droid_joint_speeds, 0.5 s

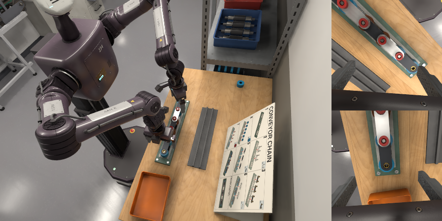R joints 115 41 -122 111 -69 11 66, 452 -189 137, 0 0 -100, 100 0 0, 110. L joints 120 13 -123 100 -58 25 34, 467 32 165, -1 -3 -100, -62 78 -2, 110. Torso joints 798. Base. Camera 692 -545 944, -28 53 -80, 94 31 -12

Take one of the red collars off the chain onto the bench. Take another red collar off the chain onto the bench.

[0.00, 0.00, 0.00, 0.00, 0.00, 0.00, 0.00, 0.00, -0.13, 0.10, 0.08, 0.07, -0.12, -0.17, 0.94, 0.00, -0.001, 0.000, 0.000, 0.000]
